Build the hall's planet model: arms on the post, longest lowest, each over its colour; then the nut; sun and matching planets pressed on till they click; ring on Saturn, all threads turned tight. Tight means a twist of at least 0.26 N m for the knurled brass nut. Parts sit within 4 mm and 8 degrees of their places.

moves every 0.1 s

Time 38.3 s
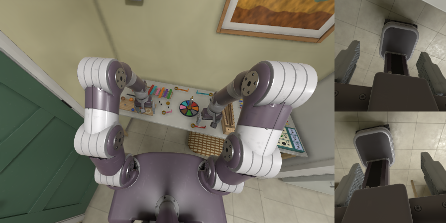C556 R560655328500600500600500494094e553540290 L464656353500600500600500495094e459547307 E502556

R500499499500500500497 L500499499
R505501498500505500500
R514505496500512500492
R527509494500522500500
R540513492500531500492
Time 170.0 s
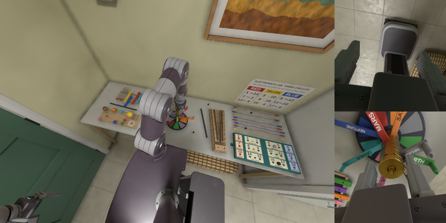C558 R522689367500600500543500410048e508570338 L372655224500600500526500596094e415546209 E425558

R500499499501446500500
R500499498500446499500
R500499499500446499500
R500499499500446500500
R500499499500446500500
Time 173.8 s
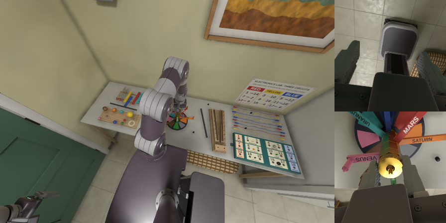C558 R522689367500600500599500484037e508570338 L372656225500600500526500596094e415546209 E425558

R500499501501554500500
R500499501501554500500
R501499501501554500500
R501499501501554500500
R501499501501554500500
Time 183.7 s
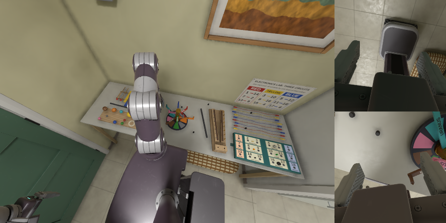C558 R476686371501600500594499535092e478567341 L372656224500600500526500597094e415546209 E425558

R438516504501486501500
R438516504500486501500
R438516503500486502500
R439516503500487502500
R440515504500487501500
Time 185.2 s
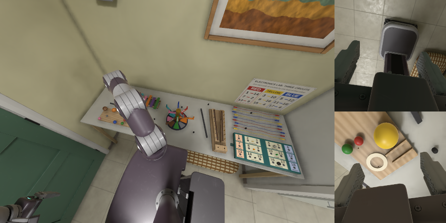C558 R420702377500600500570500572092e443589343 L372656224500600500526500596094e415546209 E425558

R492519503500500500473
R490529504
R490534504
R494534502
R499531500501500501500
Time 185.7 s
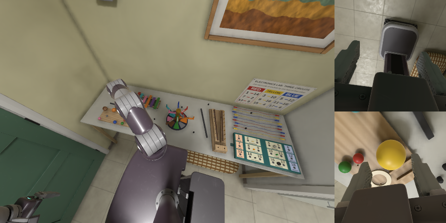C558 R415715379501600499570500572065e439604345 L372656224500600500526500596094e415546209 E425558

R501523499
R501515499
R501507499
hold
hold
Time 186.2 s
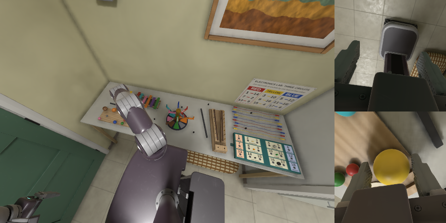C558 R415725379500600500570500572065e439612345 L372656224500600500526500596094e415546209 E425558

hold
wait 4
R500498501
R500498503500500500460
R500499502500500500460
R500499500500500500460
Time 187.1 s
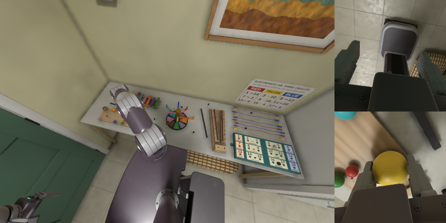C558 R415725380500600500570500572050e439612346 L372656224500600500526500596094e415546209 E425558

R501499499500500500490
R501499499501500500490
R501499499501500500490
R500497499
R500489499
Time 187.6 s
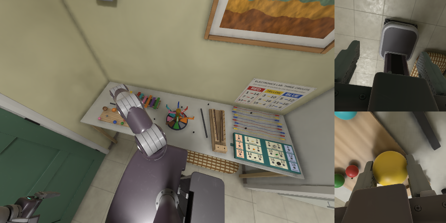C558 R415724380500600501570499572049e439612346 L372656224500600500526500596094e415546209 E425558

R501480499
R504469498
R510462497
R524464494
R538470492
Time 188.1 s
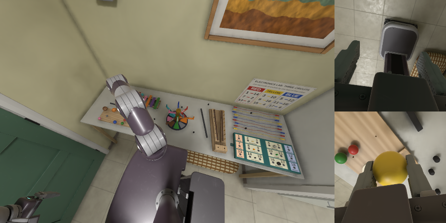C558 R420709379500600501570499572049e443596345 L373656224500600500526500596094e415546209 E425558

R549475490
R555477489
R558478488499499499500
R558479487
R558479487
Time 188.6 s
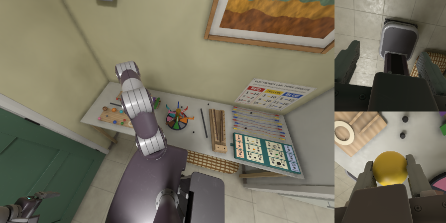C558 R451696373499600500569500572049e459578344 L372656224500600500526500596094e415546209 E425558

R557479488
R557478488
R558479487
R558479488
R558479488500499499500
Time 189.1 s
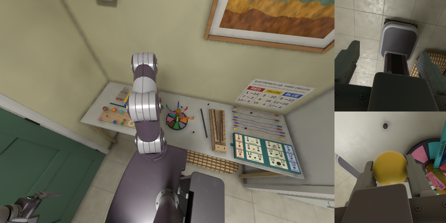C558 R480685367499600500569500572049e479565339 L372656224500600500526500597094e415546209 E425558

R558478487
R557479487
R553480488
R547483490
R535487492
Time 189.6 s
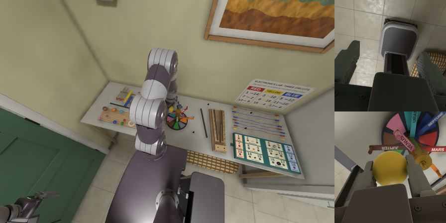C558 R507675361499600501568500573049e496557330 L372655225500600500526500596094e414546209 E425558

R523491495
R512495497
hold
hold
hold
hold
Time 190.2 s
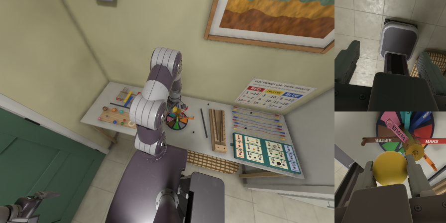C558 R511674360500600500568500573049e499556328 L372655224500600500526500596094e415546209 E425558

R508500503
R516500508
R523501512500500499500
R526503514
R519507510
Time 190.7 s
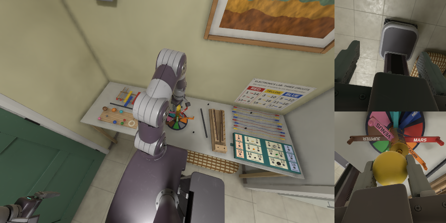C558 R520675365500600500568500573049e504559331 L372655224500600500526500596094e414546209 E425558

R509511504
R503511500
R500508499
R500504499
hold
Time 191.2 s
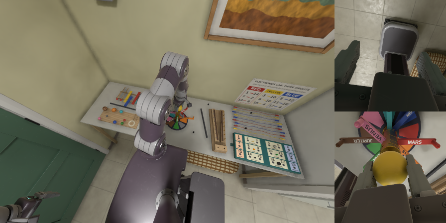C558 R522680366501600500568500573049e506563334 L372656224500600500526500597094e415546209 E425558

hold
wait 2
R500501499
hold
R501501498
R501500498
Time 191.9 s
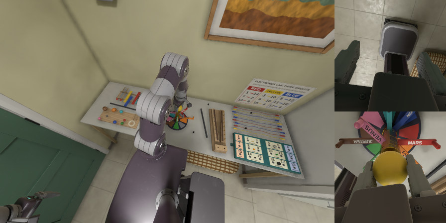C558 R522680366500600500568500573049e506564334 L372655224500600500526500596094e415546209 E425558

R501500498
R501501498
R501501498
R501501498
R501502498
hold
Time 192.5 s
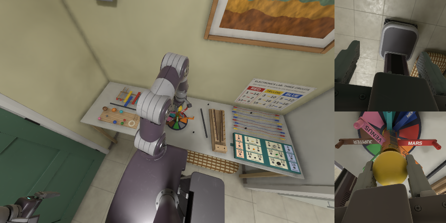C558 R522681367500600500568500573049e507564335 L372656225500600500526500596094e415546209 E425558

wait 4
R501502497
R500502498
R499502498
R500502499
R501502499
hold
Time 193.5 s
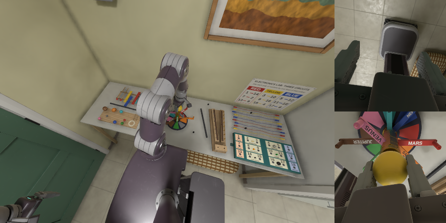C558 R522681367500600500568500573049e506564335 L372656225500600500526500596094e415546209 E425558

R501502500
R502502499
hold
R502502498
R502502497
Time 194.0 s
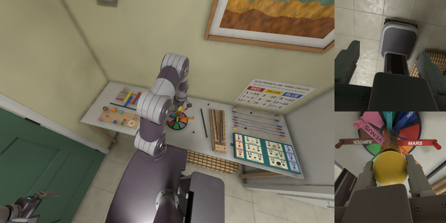C558 R522681367500600500568500573049e507564335 L372656225500600500526500596094e415546209 E425558

hold
R502502496
R501502495
hold
R500502496
